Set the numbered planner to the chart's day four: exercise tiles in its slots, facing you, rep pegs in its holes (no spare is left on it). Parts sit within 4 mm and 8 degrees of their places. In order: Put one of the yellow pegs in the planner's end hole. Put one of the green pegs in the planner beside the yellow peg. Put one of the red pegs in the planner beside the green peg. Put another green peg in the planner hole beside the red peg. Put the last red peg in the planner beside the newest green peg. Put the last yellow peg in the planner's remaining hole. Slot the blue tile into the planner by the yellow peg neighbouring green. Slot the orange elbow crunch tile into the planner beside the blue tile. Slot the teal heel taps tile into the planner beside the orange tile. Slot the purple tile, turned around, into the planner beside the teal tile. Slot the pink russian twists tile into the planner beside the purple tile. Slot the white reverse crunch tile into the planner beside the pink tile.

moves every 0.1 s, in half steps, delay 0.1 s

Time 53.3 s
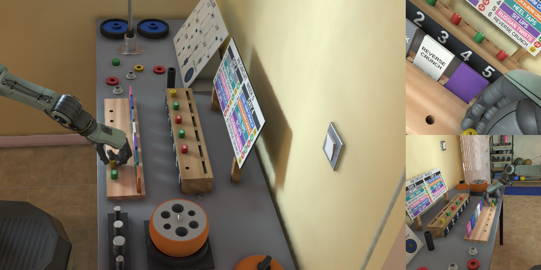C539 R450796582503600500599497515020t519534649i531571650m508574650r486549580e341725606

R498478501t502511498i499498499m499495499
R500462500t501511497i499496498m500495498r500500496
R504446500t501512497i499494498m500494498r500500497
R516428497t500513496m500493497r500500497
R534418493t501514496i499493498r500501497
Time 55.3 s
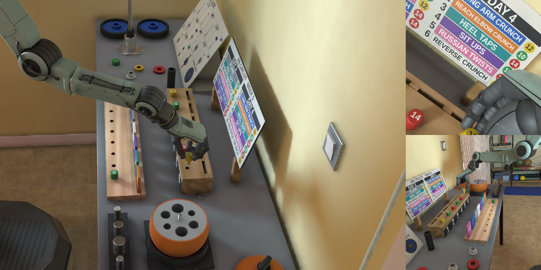C539 R512776572503600500599497515016t520537649i531572649m508572650r486551567e399708587

hold
R498508501496502500500
R498516501494504501500
R498518501
R500518500
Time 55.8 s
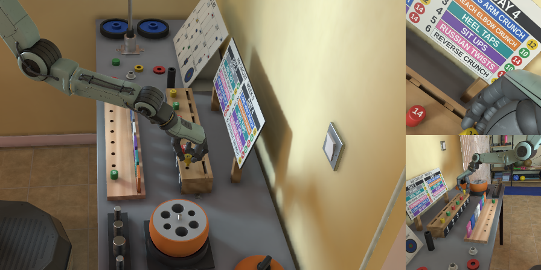C539 R511778572503600498599497514016t520537649i531572649m508572650r486551567e399709588

R500516500
R500516500
R500518500
R501518502
R498516501
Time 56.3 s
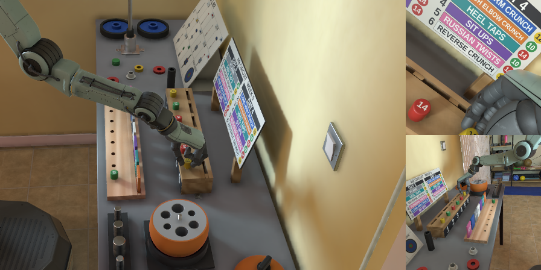C539 R511783572503600498599497514016t520537649i531572649m508572650r486551567e400708588

R500512500
R500506500
R500502500
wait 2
Rt500509498i499496499m500495498
Rt501500500i500499500m500499500
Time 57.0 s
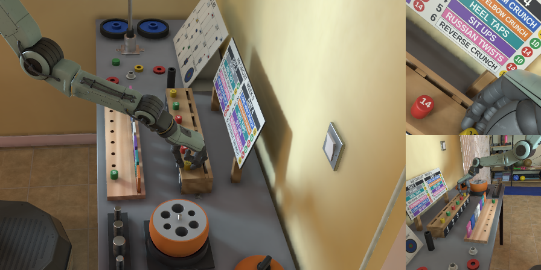C539 R511785572503600498599497514017t520536649i531572650m508572650r486551567e400707588

Rt500499500i500501500m500501500
hold
Rt500500499i500501500m500501500
Rt500499500i500501500m500501500
Rt500496500i500506500m500506500r500500501
Rt499492500i500510500m500511500r500498506
Rt500494500i499508500m500509500r500497508
Rt500498500m500504500r500497508
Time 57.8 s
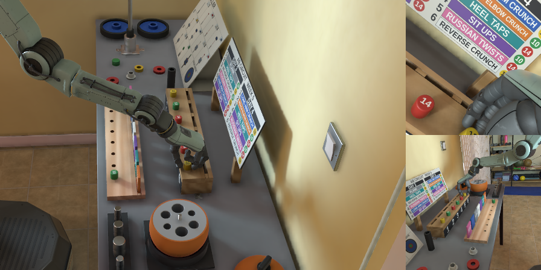C539 R511785572503600498599497514028t520531649i531578650m508579650r486551569e400707588

Rt500501500r500499507
hold
Rt500501500
Rr500500501
R500494500
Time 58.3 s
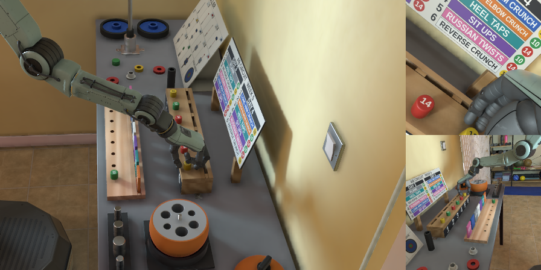C539 R511785572503600498599497514035t520529649i531582650m508583650r486548579e400707588

R500484500
R496470506
R491456513
R480458533499490498500
R464472560499472494500
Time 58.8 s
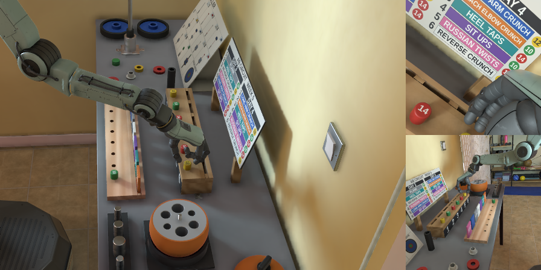C539 R510779573503600497599497514034t520529649i531582650m508583650r486548579e397710589

R455488575499454492500
R456498572498442490500
R461502564497438488500
R465502558497436488500
R467502554496436491500
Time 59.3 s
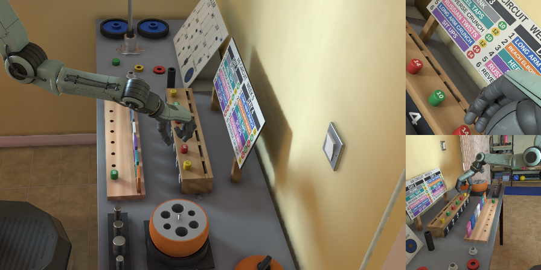C539 R500775591513599498583490554034t520529649i530582650m508583650r486548579e387716593

R468502552493436490500
R469502549491436489500
R470502546489436490500
R472502545489436490500
R472502545487436491500
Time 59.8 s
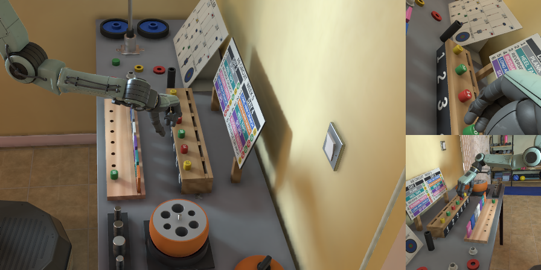C539 R491775605525597500536491593034t520529649i530582650m508583650r486548579e387716594

R472500545485438491500
R474500545484438490500
R475502546482438490500
R472502545481438493500
R472500545480438494500
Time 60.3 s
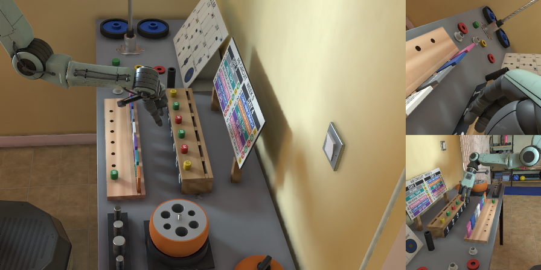C539 R484775618534594503476505597034t520529649i530582650m508583650r486548579e391714598

R474500545480440494500
R473500547479440492500
R471500548477440493500
R469502549475440494500
R471500553477442493500
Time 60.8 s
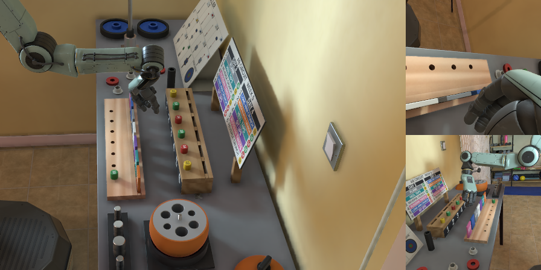C539 R476775630539592505428527564034t520529649i530582650m508583650r486548579e393713607

R468500556477442497500
R466502557475442503500
R462508557476444506500
R454516554478448510500
R456522539484460509500
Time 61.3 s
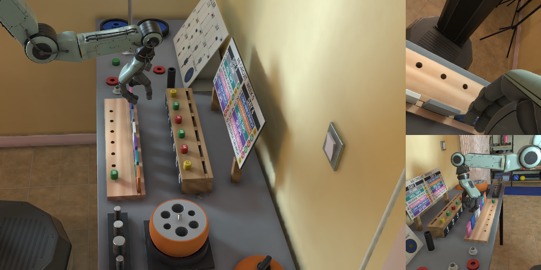C539 R466776646537593506407536508034t520529649i530582650m508583650r486548579e392713619

R467522519490478507500
R481516506495490504500
hold
R499502498
hold
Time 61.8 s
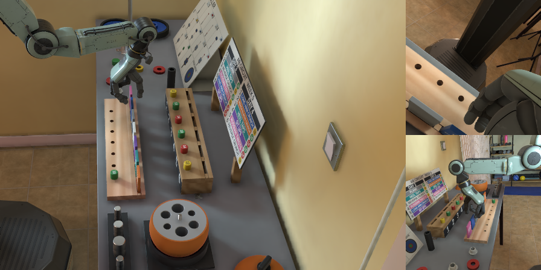C539 R458781651531595505406531485034t520529649i530582650m508583650r486548579e390713624

hold
R498512501t500503500i500497500m500497500
R496526502t500505500i500496500m500495500
R496534502i500496500m500495500
R500534500t500504500i500496500m500495500
